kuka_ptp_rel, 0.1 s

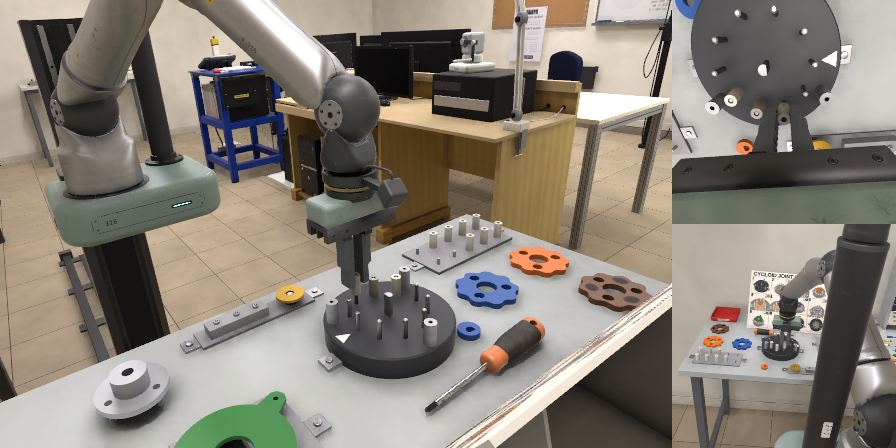R joints -16 49 5 79 -4 52 21, 625 200 76, 0 0 -100, 1 -100 0, 13. Torso joints 571. Base. Camera 1055 -118 389, -76 51 -40, 58 81 -6

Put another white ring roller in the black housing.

PTP_REL {A1 -0.01, A2 0.50, A3 -0.05, A4 0.06, A5 -0.03, A6 -0.57, A7 0.01}
GRIP(0.0)
